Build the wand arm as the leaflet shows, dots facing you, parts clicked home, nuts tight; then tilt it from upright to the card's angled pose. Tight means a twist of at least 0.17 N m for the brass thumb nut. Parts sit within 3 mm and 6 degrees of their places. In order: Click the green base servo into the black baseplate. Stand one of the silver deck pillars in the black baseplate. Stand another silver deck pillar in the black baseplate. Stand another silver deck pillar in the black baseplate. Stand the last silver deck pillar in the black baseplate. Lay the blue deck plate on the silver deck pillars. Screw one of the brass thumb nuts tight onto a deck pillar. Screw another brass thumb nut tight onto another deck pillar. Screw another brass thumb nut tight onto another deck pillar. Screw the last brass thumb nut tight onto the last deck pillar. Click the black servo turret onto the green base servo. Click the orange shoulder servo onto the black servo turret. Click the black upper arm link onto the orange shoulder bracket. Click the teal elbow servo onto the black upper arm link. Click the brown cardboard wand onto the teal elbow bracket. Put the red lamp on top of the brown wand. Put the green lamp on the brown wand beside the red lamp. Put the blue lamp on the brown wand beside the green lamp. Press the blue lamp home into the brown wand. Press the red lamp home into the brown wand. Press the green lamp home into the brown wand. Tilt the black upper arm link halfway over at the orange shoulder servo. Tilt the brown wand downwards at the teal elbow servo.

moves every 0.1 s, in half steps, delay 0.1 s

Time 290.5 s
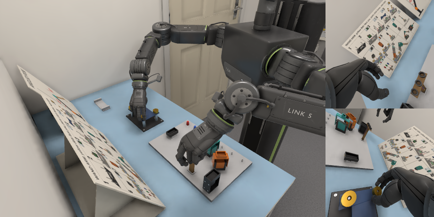C535 R475625417500600500489500401022t513522605i520556606m505556605r492534555l482532550e497566510 L516601337500600500596500529032t513483605i520438605m505438605r491466556l482467550e610566320

R501498502500516500500t501517494i498492497m500493497r500500499l500501499e501482498
R500498506500532500500t504533485i497485494m499486493r500500497l501500498
R502498509499544502500t505538480i497482492m499482491
R502498509499550502500t505538478i497480491m499481490l501500498
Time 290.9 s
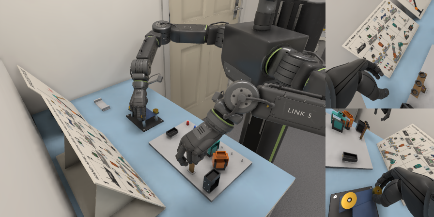C535 R475625417501600500483500402016t513525604i520553605m505554605r492534554l482533549e497564510 L516601337500600500596500529032t513483605i520438605m505438605r491466556l482467550e610565320

R500498508499552502500t504537478m500480489r500500498l500500498
R500498506500554500500t503535480r500500498
R498496506500554500500t500532482m504483491r500500498l500500498
R498496506500554500500t497530484i500477490r500500498
